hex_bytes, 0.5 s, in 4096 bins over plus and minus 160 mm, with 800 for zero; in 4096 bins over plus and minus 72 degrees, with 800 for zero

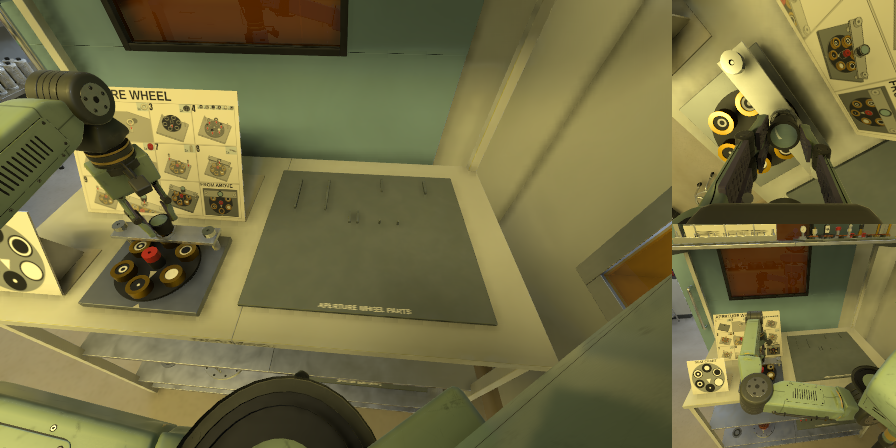R -368 408 387, 0 100 0, 66 0 75, 38. Base. Camera 1310, 0 74 67, 100 0 0

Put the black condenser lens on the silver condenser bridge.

81B7F0863800800800C14800800800
